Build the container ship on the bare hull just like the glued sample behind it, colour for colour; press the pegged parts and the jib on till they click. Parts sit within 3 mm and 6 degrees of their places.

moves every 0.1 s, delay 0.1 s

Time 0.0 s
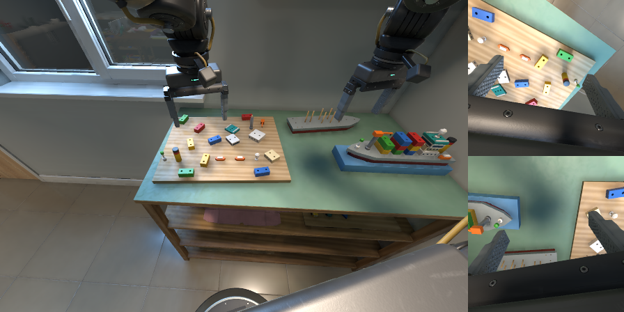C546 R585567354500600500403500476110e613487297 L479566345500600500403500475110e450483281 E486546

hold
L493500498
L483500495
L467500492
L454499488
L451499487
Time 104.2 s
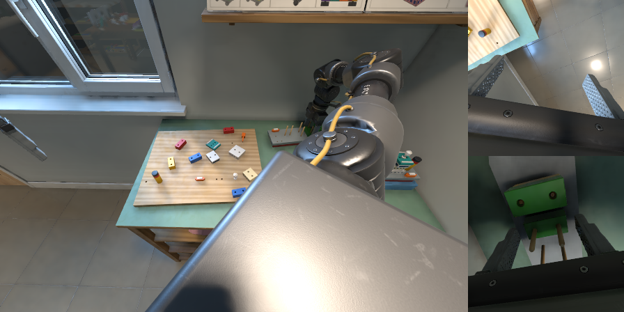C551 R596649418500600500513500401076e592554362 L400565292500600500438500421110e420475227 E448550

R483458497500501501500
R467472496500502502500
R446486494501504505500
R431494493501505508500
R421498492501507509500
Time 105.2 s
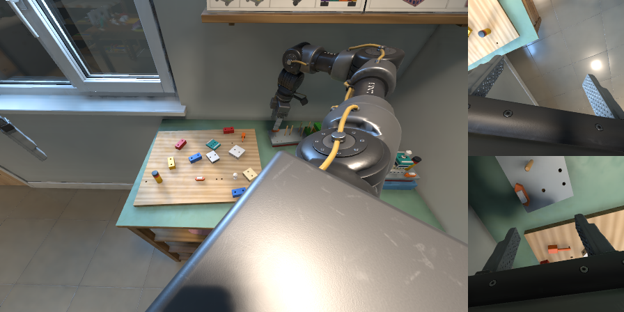C551 R544636412489599501496501400076e589552364 L400565292500600500438500421110e420475227 E448550

R420509490496510500500
R421509490496510500500e445513523
R420509489497510499500e441504521
R419509490497510499500e436496518
R420509490497510499500e430493516
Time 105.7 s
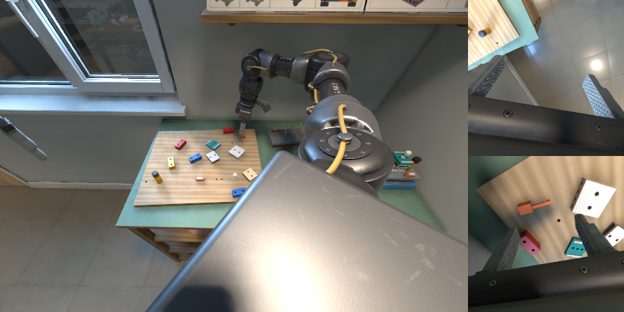C551 R507640408489599497480495402076e566558375 L400565292500600500438500421110e420475227 E448550

R420509491497510499500e427495510
R422510491499509498500e422497506
R422511491500509496500e414501500
R421511491502508494500e406499491
R423513491503508493500e402505481
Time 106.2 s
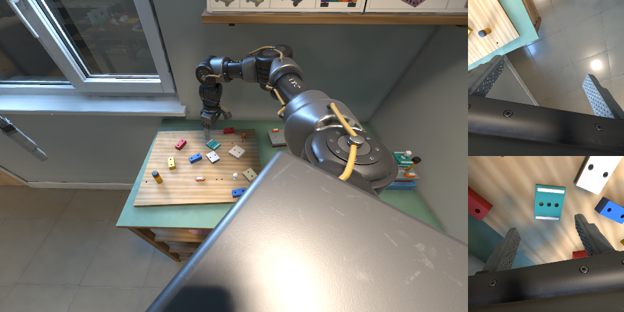C551 R470645404493600495465493407076e530557379 L400565292500600500438500421110e420475227 E448550

R424512492504507494500e403508469
R430512492503506496500e406512459
R444509493502504498500e419514456
R459506495501503499500e436515457
R479502498e464510472
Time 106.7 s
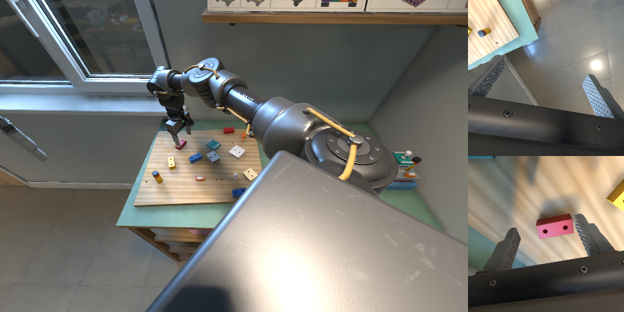C551 R439650400500600499456499410076e486561365 L400565292500600500438500421110e420476227 E448550

R491501500501500500500
hold
hold
hold
hold
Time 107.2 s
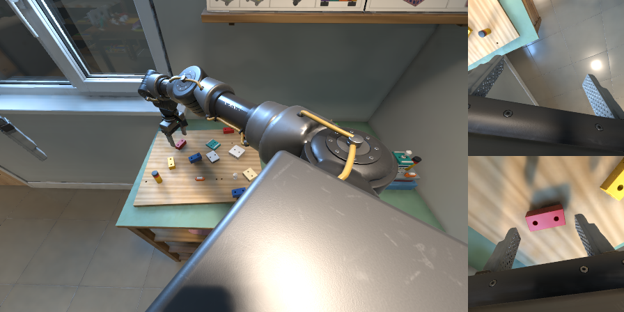C551 R435650400500600500455500411076e476563357 L400565292500600500438500421110e420475227 E448550

R500511500
R501521500
R501525500
R500520501
R500512500
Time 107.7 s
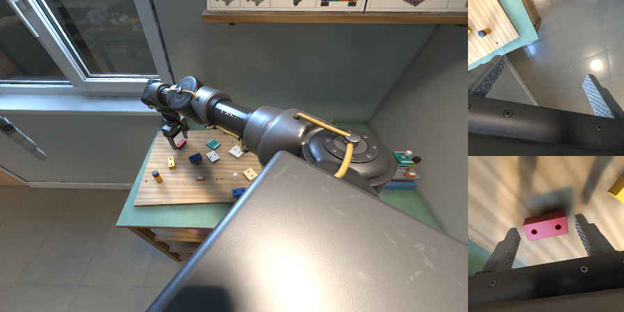C551 R435657400500600500455500411076e475568355 L400565292500600500438500421110e420475227 E448550

hold
hold
hold
hold
hold
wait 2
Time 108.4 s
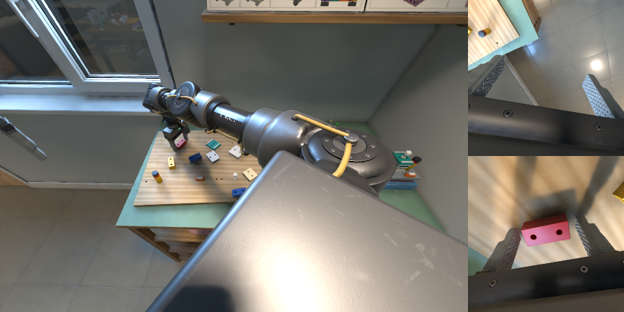C551 R435659400500600500455500410076e474571353 L400565292500600500438500421110e420475227 E448550

R501499500500500500473
hold
hold
hold
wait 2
R500494500500500500494
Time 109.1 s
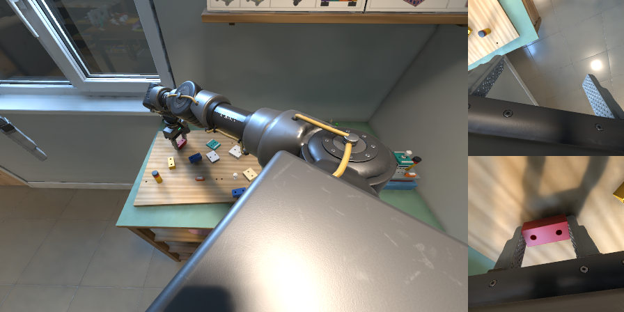C551 R435659400500600500455500410055e474571354 L400565292500600500438500421110e420475227 E448550

R501483500
R509474501
R522471502500499500500
R539475504500497500500
R556480507499495500500e577476545
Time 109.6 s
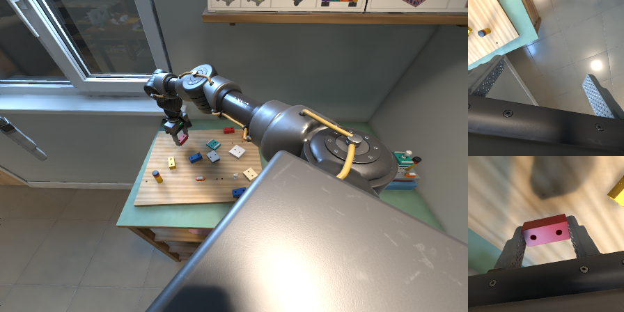C550 R440651401500600501456501410055e482563362 L400565292500600500438500421110e420475227 E448550

R570486508499494500500e583480539
R578489508499493500500e586482530
R581489507499492500500e585484521
R582491507499492500500
R582490508499491500500
